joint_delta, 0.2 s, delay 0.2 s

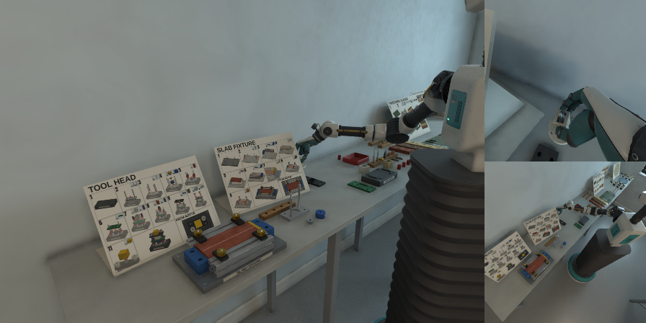R joints 12 45 75 48 -46 36, 519 -539 97, 30 38 -88, 78 -63 0, 28, tips 14 24 124, 24 67 125, 6 67 125, -10 43 56, -22 41 51. Torso joints 461. Base. Camera 587 1020 664, 14 -93 -35, -99 -13 -4

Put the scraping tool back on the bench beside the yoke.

R542456381527605502485t503531489i498484495m500485494r500500500l500500500 B500500500
